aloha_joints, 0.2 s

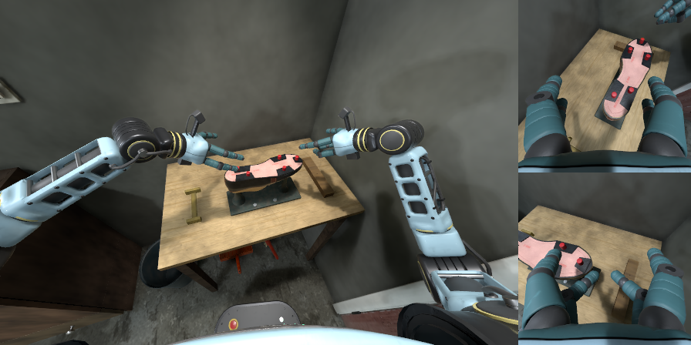R joints 19 38 0 117 58 -76 80, 557 -237 235, 67 44 -60, 55 -83 0, 112, tips 19 -66 131, 19 66 131, -19 17 131, -19 -16 131. L joints 63 55 -60 118 -106 51 -83, 523 68 254, 48 -64 -60, -80 -61 0, 112, tips 19 67 131, 19 -66 131, -19 -66 131, -19 66 131. Torso joints 701. Base. Head -5 49. Camera 131 -7 598, 66 -5 -75, -8 -100 0
[1.106, 0.958, -1.051, 2.066, -1.843, 0.887, -1.447, 1.00, 0.019, 0.067, 0.131, 0.019, -0.066, 0.131, -0.019, -0.066, 0.131, -0.019, 0.066, 0.131, 0.330, 0.658, -0.005, 2.040, 1.015, -1.330, 1.396, 1.00, 0.019, -0.066, 0.131, 0.019, 0.066, 0.131, -0.019, 0.017, 0.131, -0.019, -0.016, 0.131, 0.701, 0.000, 0.000, 0.000, -0.082, 0.849]

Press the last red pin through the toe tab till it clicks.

done
